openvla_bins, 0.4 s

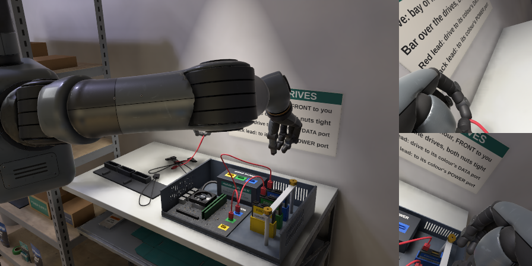R 222 42 924, -8 91 42, 73 -24 64, 19, tips 17 29 123, 25 65 125, 6 64 125, -13 40 67. L 21 13 1389, 12 95 28, -98 16 -14, 0, tips 18 -38 107, 24 -50 109, 6 -44 66, -13 -42 58. Base. Camera 636, -3 -94 -34

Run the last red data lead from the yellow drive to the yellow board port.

128 128 128 128 128 128 50 128 128 128 128 128 128 128 128 128 128 128 128 82 96 134 123 110 119 0 128 128 128 128 128 128 128 128 128 128 128 128 128 128 128
